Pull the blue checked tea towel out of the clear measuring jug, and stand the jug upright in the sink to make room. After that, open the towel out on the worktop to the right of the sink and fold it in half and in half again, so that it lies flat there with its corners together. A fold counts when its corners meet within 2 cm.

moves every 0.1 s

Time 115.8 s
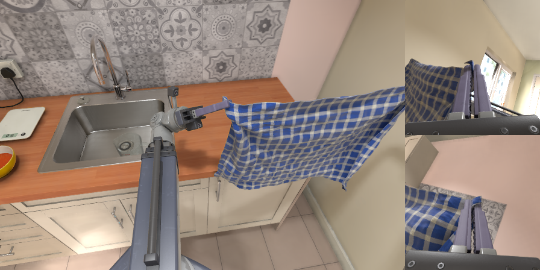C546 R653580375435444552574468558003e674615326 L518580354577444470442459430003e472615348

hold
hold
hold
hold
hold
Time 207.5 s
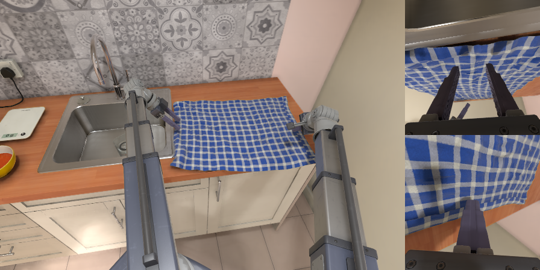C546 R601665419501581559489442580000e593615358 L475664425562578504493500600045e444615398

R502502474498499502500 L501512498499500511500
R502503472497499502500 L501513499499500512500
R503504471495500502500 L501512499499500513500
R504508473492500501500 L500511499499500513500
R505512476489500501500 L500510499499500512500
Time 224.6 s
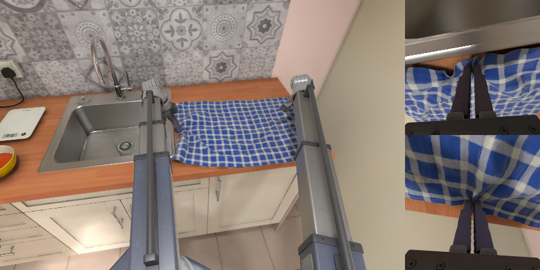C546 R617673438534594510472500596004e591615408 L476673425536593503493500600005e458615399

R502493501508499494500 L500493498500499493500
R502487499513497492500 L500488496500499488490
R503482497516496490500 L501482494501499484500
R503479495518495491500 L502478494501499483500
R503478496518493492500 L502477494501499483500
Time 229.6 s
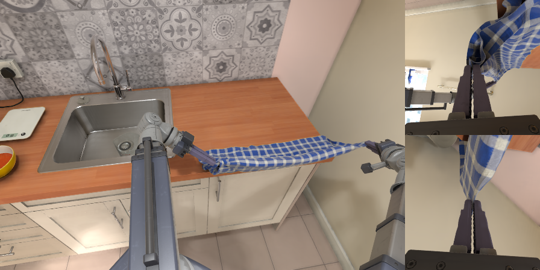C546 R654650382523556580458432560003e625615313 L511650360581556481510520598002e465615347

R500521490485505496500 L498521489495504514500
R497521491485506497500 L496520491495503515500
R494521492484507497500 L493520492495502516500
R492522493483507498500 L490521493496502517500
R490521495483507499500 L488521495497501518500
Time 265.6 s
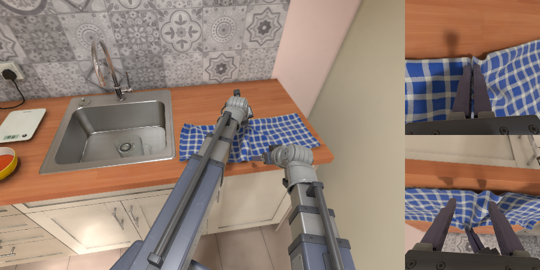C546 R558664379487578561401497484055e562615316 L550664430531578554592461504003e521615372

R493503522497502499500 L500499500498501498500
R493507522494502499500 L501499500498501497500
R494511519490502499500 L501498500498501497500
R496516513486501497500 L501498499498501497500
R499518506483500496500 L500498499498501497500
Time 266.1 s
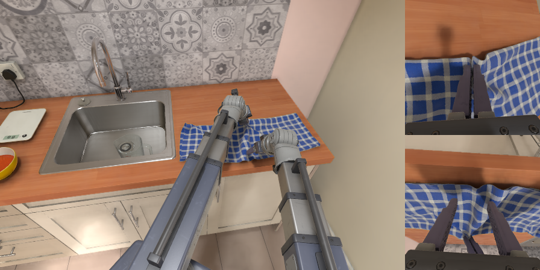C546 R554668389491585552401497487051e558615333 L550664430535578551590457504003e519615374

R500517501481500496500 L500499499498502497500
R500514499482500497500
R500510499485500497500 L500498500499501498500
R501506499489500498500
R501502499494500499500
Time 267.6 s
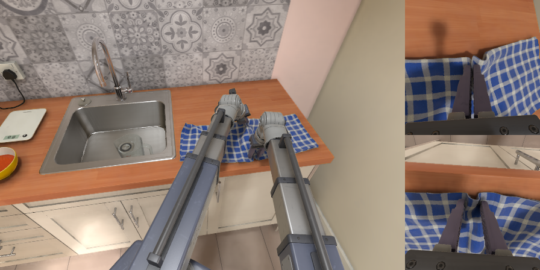C546 R554676390497598522401500488027e555615351 L550663430539578548588453503003e517615376

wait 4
R501500501500500500490
R501500501500500500490
R501500501500500500490
R500500501500500500490
R501500501500500500491
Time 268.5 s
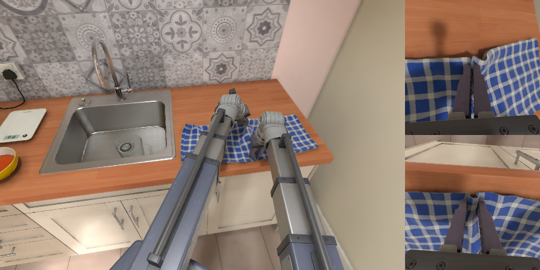C546 R554676390497598522401500488018e555615351 L550663430539578548588453503003e517615376

R501500501500500500491
R501500501500500500491
R501500501500500500493
R501500501501500500493
R501500501501500500494
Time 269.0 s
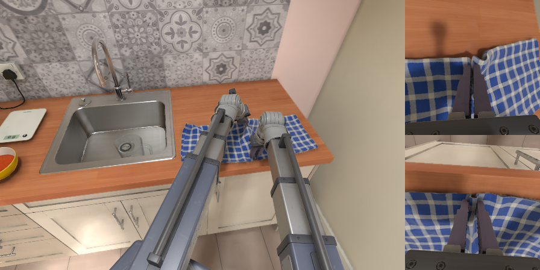C546 R554676390497598522401500488013e555615351 L550663430539578548588453503003e517615376

R501500501500500500494
R501500501500500500494
hold
hold
R501500501500500502500
R501500501500500503500
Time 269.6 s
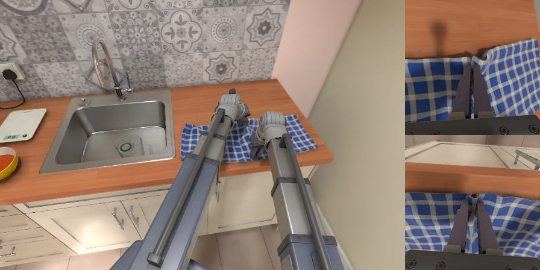C546 R555676390496598522401499488012e555615351 L550663430539578548588453503003e517615376

R501500501499499505500
R500500501499499506500
R500500501500500505500
R500499501502500503500
R500498501504500502500
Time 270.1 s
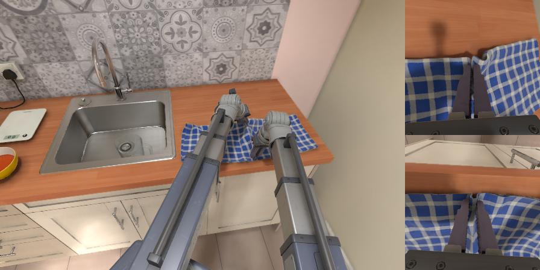C546 R555675390491597522401494487012e559615351 L550663430540578549588453503003e517615376

R500497501505500502500 L501501501499500500500
R500495500504498508500 L500506502496501503500
R500492500502496515500 L499511503494502507500
R502490500499494519500 L499513504492503509500
R502489499497494518500 L499512503492502509500
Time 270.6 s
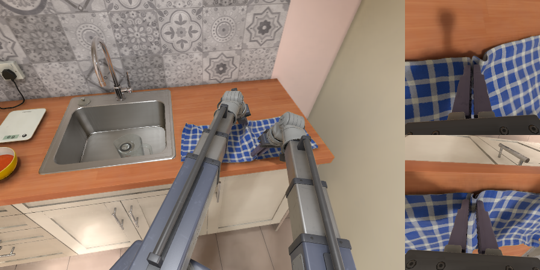C546 R555673389470592524405474481011e567615349 L549668431534585540592462504003e519615381

R501490499495496515500 L499509502494502507500
R500492499495497510500 L499505501496502505500
R500495499497498505500 L499502500497501503500
L500500500
R500499498499500501500
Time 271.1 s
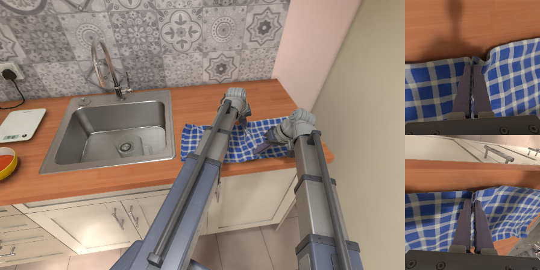C546 R555671389458589517410462479004e576615354 L549671431529589534595468505003e523615386

hold
R500499499500500500500
hold
R500498499 L500497500
R500494499e500496500 L500494500e499496499
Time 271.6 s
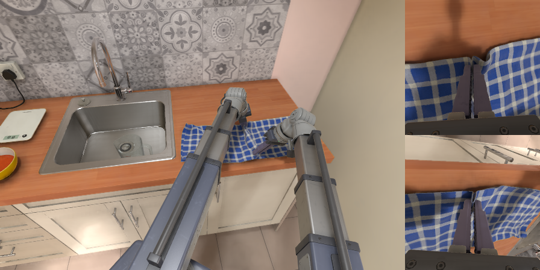C546 R555671389458589517410462480004e576615354 L549671431529589535595468505003e523615386

R500490499e500491500 L500489499e499491499
R500485499e500486500 L500484499e499486499
R501481499e500482500 L500480499e500482499
R501477499e501479500 L500476500e499479499
R501473499e502477499 L500472500e499477498
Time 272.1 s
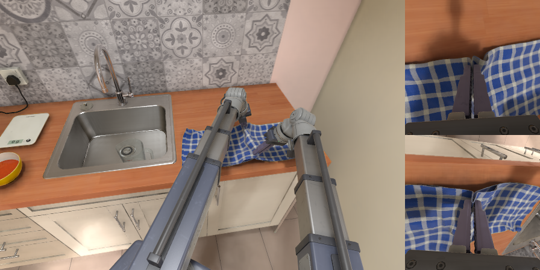C546 R555671389458589517410461479004e576616354 L549671431529589535595468505003e523616386

R500469499e503476498 L500469500e497476496
R500469499e503477498 L500468499e497477496
R500469499e502477499 L500469499e498477497
R500471499e501477500 L500470499e499477498
R500470499e501477500 L501470499e500477499
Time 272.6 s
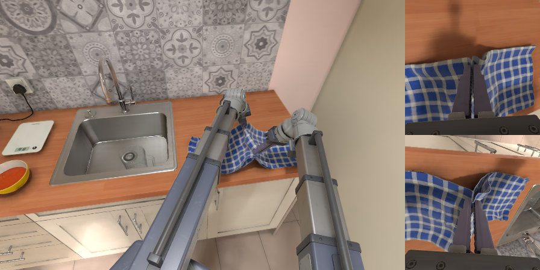C546 R555670389456588518411460479004e577615353 L549670431530588536594467504003e522615385

R500471499e501477500 L501470499e500477499
R501471499e501477500 L500470499e499477499
R501471499e501476500 L500470500e499476499
R500470499e501476500 L500470500e499476499
R500470499e501477500 L500470499e499477499
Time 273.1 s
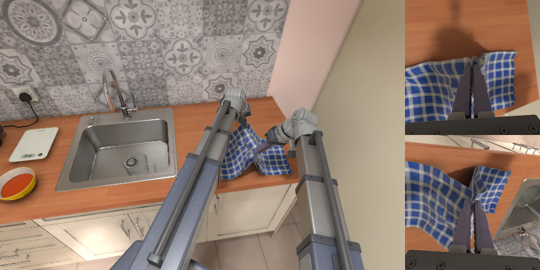C546 R555670389456588518411460479004e577615353 L549670431530588536594467504003e522615385

R500470499e501477500 L500470499e499477498
R500471499e501477500 L500470499e499477499
R500471499e500477500 L500470500e500477499
R500471499e500476500 L500470499e500476499
R500471499e500477500 L500471499e500477499
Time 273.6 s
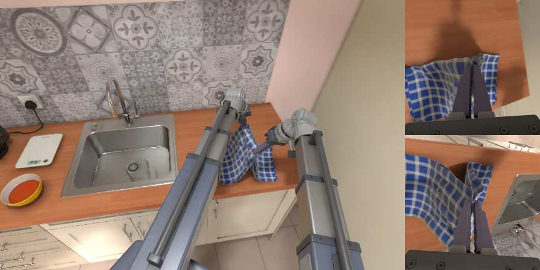C546 R555670389456588518411460479004e577616353 L549670431530588536594467504003e522616385

R500471499e501477500 L501470499e500477499
R501470499e501477500 L501470500499500501500e499477499
R501470499e501476500 L500470499e499476499
R500471499e500477500 L500471499e500477499
R500472499e500477500 L500471499e500477500
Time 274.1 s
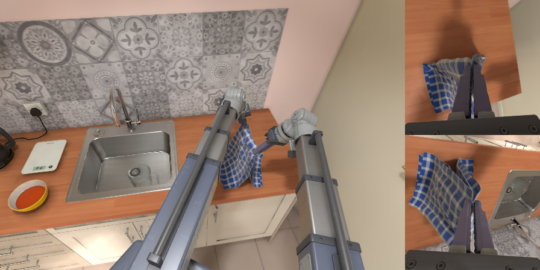C546 R555670389456588518411460479004e577616353 L549670431530588536594466504003e522616385

R500472499e500477500 L500471500e500477500
R500472499e500477500 L500472499e500477500
R500473499e499477500 L500474499e501477501
R500477499e498476501 L501477499e503476503
R500482499e498482501 L501482499e502482502
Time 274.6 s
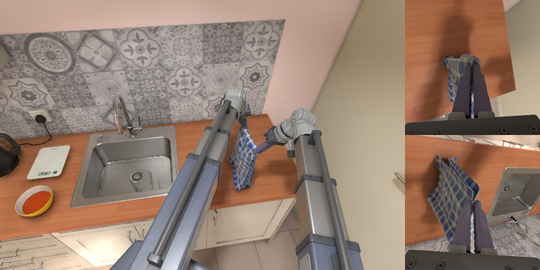C546 R555670389458589517410461479004e576616354 L549671431529589535594467505003e522616386

R500488499e499489500 L500488499e501489501
hold
L500498500
hold
hold
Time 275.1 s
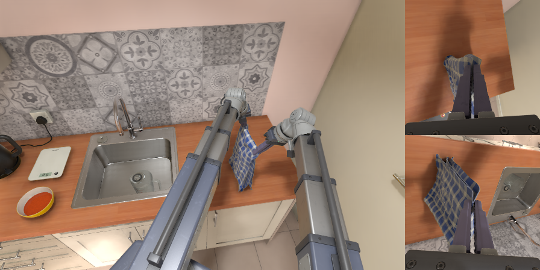C546 R555671389458589517410461479004e576615354 L549671431529589535594468505003e522615386

hold
hold
hold
hold
hold
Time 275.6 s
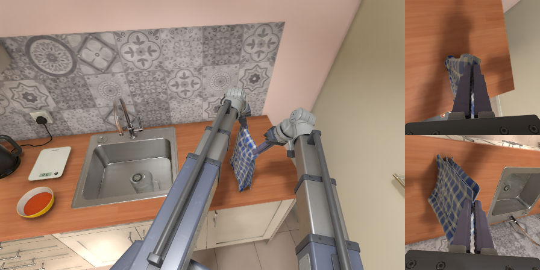C546 R555671389458589517410461480004e576615354 L549671431529589535594468505003e522615386

hold
hold
hold
hold
hold
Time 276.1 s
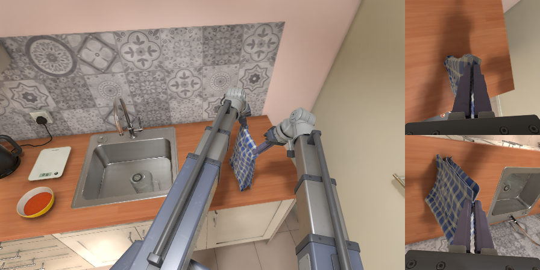C546 R555671389458589517410461479004e576615354 L549671431529589535594468505003e522615386

hold
hold
hold
hold
hold
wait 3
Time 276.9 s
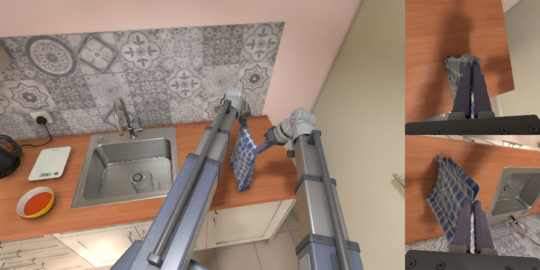C546 R555671389458589517410461479004e576615354 L549671431529589535594467505003e522615386

hold
hold
R508496500501500502500 L508496500502501499500
R518494501502499504500 L517494502504501498500
R528493503502499505500 L527493503505501497500
R535493504502499505500 L534493505505501497500
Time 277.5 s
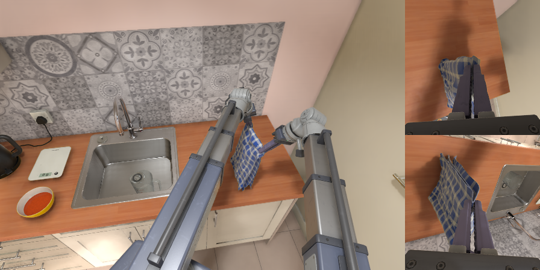C546 R563669390453586519412457478004e583615354 L557669433532586539594465502003e526615385

R544494506502499504500 L543494507504501498500
R550495507502499503500 L550495508503501498500
R554497508 L554496508
R555498508 L554497508501500499500
R555498508 L554497508501500499500
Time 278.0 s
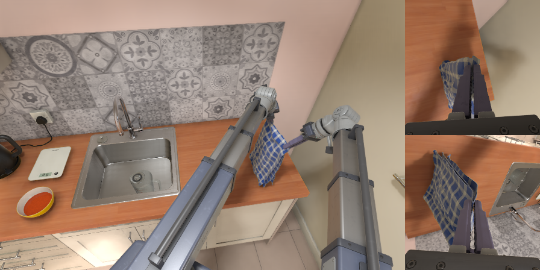C546 R588667395450584520414454476004e607615358 L582668437534584542593463500003e546615389

R554498508500500500500 L554497508
R554498508 L554498508
R554499508 L553499508
R554499507 L553499508
R554499507 L553499508500500500500
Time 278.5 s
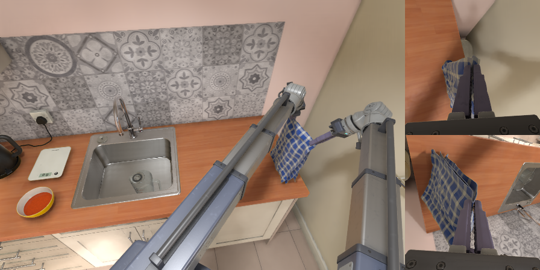C546 R616667399449584520415454476004e632615364 L610668442534584542593463500003e571615395

R553500508499500499500 L553499508
R553500508 L553499508499500500500
R549501507499501498500 L548500508499500501500
R542502506499501497500 L542501506498500501500
R534502504498500497500 L533501505498499501500
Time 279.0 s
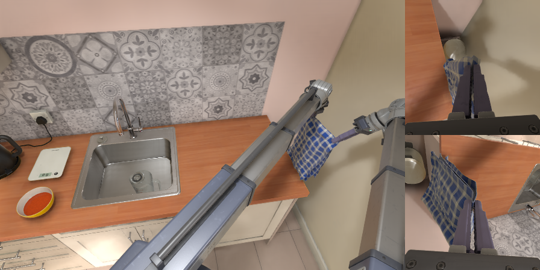C546 R641669404452586519413456477004e654615371 L634669446533586540593464501003e595615402

R527502503498500496500 L527502503497499502500
R521502503498501496500 L521502503497499502500
R516502502498501496500 L515502502497499502500
R509500501 L508500501
hold
